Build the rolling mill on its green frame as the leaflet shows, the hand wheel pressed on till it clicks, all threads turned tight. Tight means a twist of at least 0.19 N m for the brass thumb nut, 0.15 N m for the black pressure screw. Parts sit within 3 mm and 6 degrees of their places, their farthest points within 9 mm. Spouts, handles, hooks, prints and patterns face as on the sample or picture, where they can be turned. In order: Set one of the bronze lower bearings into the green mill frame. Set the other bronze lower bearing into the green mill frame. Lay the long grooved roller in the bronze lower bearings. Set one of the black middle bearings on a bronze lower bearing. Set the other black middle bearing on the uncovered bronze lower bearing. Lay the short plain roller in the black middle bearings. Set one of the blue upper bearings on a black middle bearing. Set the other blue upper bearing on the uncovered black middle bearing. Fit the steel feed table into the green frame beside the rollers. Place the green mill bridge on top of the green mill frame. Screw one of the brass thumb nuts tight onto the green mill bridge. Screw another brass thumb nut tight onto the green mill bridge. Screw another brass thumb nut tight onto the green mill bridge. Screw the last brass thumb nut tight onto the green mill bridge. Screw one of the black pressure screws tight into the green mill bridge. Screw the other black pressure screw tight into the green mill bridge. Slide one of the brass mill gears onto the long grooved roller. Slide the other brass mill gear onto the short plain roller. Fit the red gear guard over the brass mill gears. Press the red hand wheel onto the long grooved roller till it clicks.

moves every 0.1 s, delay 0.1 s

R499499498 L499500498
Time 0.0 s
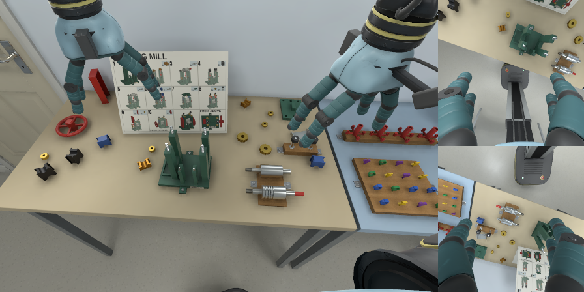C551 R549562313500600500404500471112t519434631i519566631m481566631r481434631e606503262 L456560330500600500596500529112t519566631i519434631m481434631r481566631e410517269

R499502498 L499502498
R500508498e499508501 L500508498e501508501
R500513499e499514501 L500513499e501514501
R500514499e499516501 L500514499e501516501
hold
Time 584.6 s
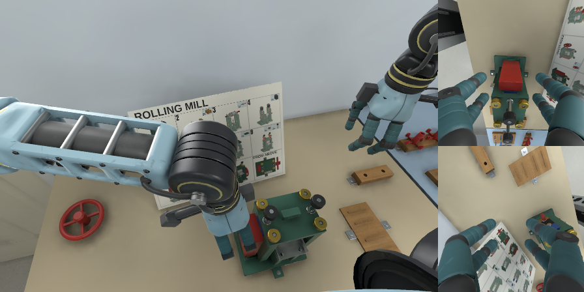C551 R577587328500600500477500403043t518470631i519530631m481530631r481470631e623555270 L507601286517599505471500596072t518544631i519456631m481456631r481543631e422542286

B488503566
B487503571
B487503573
B488503572
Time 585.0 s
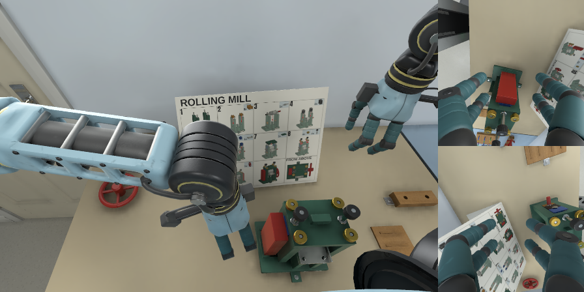C551 R577586328500600500477500403043t518470631i519530631m481530631r481470631e625555269 L507601286517598505471500596072t519544631i519456631m481456631r481543631e424542287

B489503567
B490502559
B492502548
B494502535
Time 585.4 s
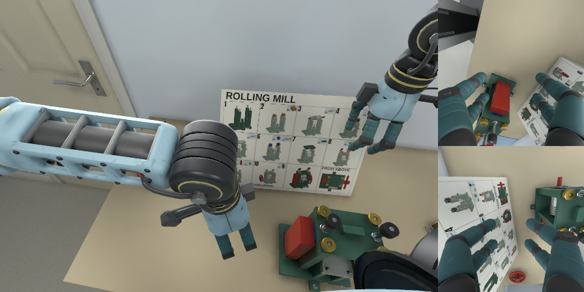C551 R577586328500600500477500403043t518470631i519530631m481530631r481470631e624555270 L507601287517598505471500596072t519544631i519456631m481456631r481543631e423542286

B496501521
hold
hold
hold
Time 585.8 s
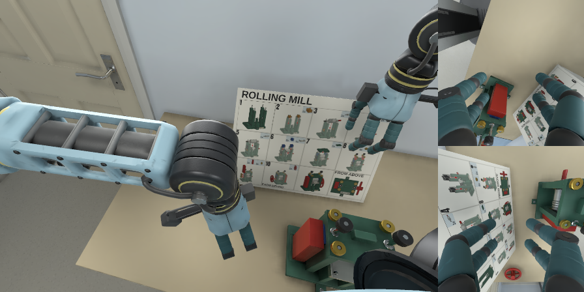C551 R577586329500600500477500403043t518470631i519530631m481530631r481470631e623555272 L507601287517598505471500596072t519544631i519456631m481456631r481543631e422542284

hold
hold
R485504501501502501500 L484494500500498500500
R470510505502504502500 L468487503499496501500
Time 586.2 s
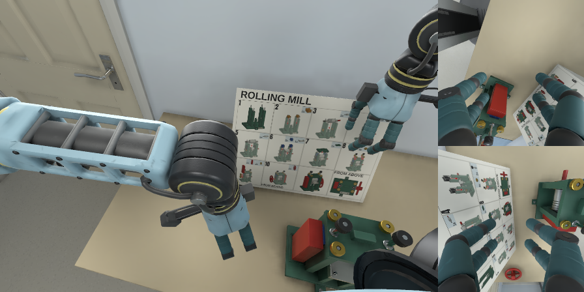C551 R577586328500600500477500403043t518470631i519530631m481530631r481470631e623555272 L507601286517598505471500596072t519544631i519456631m481456631r481543631e422542284

R451518510504507504500 L448480507499494502500
R437523513505508505500 L433475508498492503500
R428527514505510506500 L423474508498491503500
R425528514505510507500 L419475506498490503500
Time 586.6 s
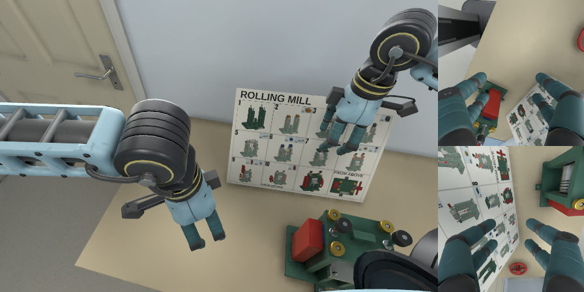C551 R562592332497600504470503405043t518470631i519530631m481530631r481470631e621550278 L491595289515599504465501594072t519544631i519456631m481456631r481543631e409540278

R424529514505510507500e468470550 L417478503497490503500
R424529514506510508500e461472551 L416482500497489504500
R424529515506510508500 L414486496497489504500
R423529515506510508500 L413491493498489504500
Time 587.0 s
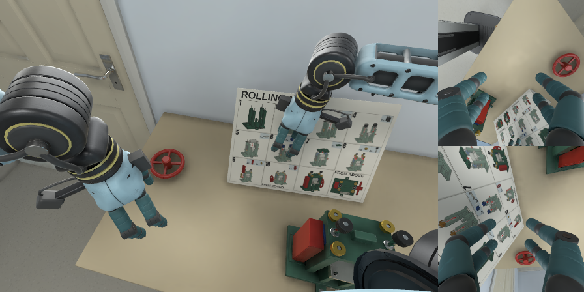C551 R539602337491599510459506409043t518470631i519530631m481530631r481470631e612541294 L466588290512599503454502589072t519544631i519456631m481456631r481543631e391540261

R423529515505510508500 L413495490498490504500
R423529515505510509500 L413498487498490504500
R423529515505510509500 L414499484498490505500
R423529515505510509500e434506535 L415500481498490505500
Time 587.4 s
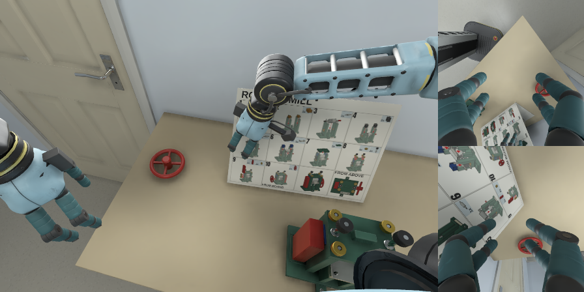C551 R515611343485598516449507414043t518470631i519530631m481530631r481470631e596536309 L439586287509600503445503583072t519544631i519456631m481456631r481543631e379543238

R423529515505510509500e432511530 L416501478498489505500
R423529515505510509500e432515524 L417502475498489504500
R424529515505510510500e432520518 L418503471498489504500
R424529515505510510500 L420504469498490504500
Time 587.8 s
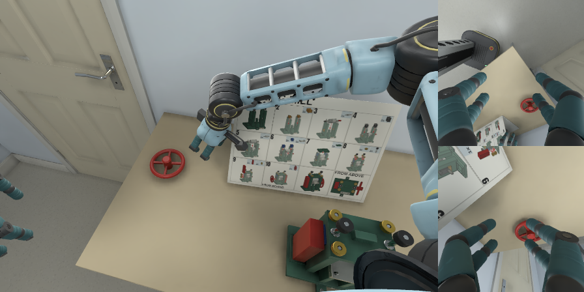C551 R491620348480595522439506421043t518470631i519530631m481530631r481470631e575539319 L412587281505600502435502576072t519544631i519456631m481456631r481543631e376547215

R424529516504510510500 L429503470498491504500
R426528515504509510500 L441502475498493504500
R434525514504508509500 L462501482499495503500
R446521511504507507500
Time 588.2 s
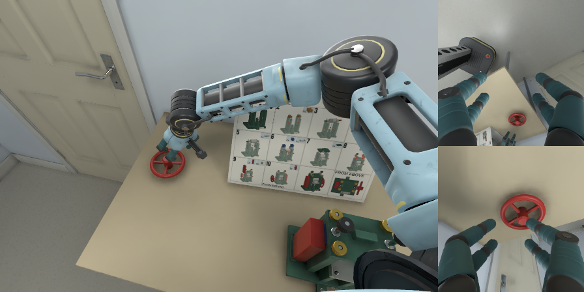C551 R467629353473592528431502428043t518470631i519530631m481530631r481470631e553547322 L390588272502600501428501570072t519544631i519456631m481456631r481543631e380550199

R465513507503505505500
R482506503 L499499498
R493502501
hold
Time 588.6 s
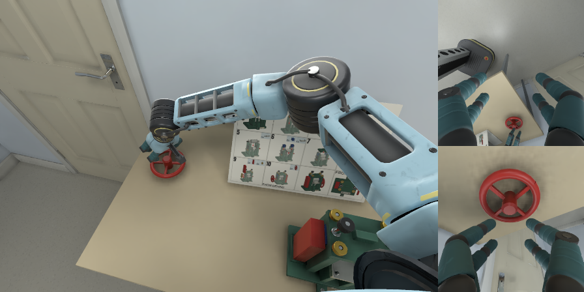C551 R456634355471590532427501431043t518470631i519530631m481530631r481470631e541554320 L387588271501600501427500569072t519544631i519456631m481456631r481543631e381550196

hold
hold
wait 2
R503499500 L503499500
hold
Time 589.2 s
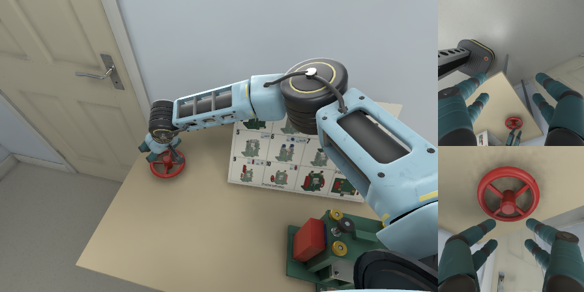C551 R455634355470590532427500431043t518470631i519530631m481530631r481470631e540554320 L387588271501600500427500569072t518544631i519456631m481456631r481543631e381550196

R503499500 L503499500
hold
hold
R502506501
